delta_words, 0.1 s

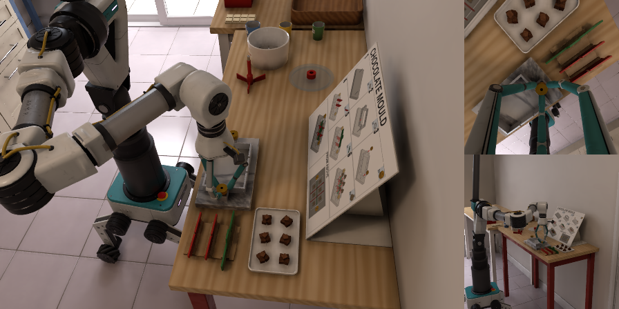R -92 787 613, -1 100 0, -98 -1 -20, 24, tips 0 -19 199, 16 9 199, -15 9 198. Base. Camera 847, -6 74 67, 100 8 0

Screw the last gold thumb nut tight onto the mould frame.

R away 1 cw 32 close 16t500505499i491495497m506496498 B500500500
